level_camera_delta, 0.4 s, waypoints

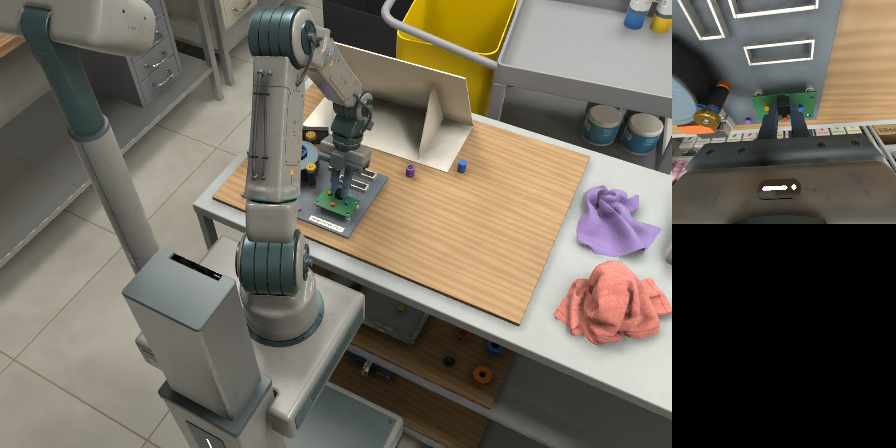R -28 1111 1034, -15 95 -28, 88 0 -48, 17. Base. Camera 1180, -3 77 64, 100 3 0

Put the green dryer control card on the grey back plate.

R501511500500500500492 B500500500
